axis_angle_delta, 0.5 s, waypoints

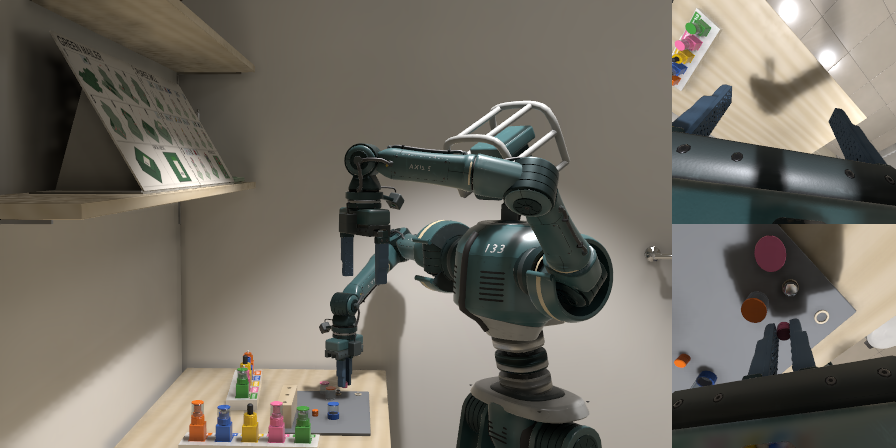R 219 -427 914, -1 -1 -100, -91 -41 1, 14. L 488 130 1289, 0 0 -100, 0 100 0, 110. Base. Camera 1217 1366 1485, -48 -88 -7, -88 48 0

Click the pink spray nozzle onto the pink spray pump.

right position: 8.2 -4.6 4.7; rotation: -0.01 0.00 -1.00 28.9; gripper: 0.0
left position: 0.0 0.0 0.0
base: 0.0 0.0 0.0
